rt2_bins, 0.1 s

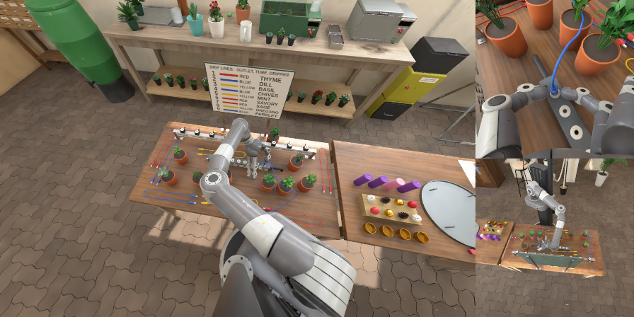R 455 316 61, -2 -71 -71, -99 9 -6, 20, tips 0 -23 158, 30 125 157, 0 21 160, -30 122 160. Base. Head 35 61. Camera -6 195 927, 40 28 -87, 57 -82 0

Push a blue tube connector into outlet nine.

0 128 128 128 128 128 128 234 128 129 128 128 128 128 128 127 128 128 128 128 128 128 128 128 128
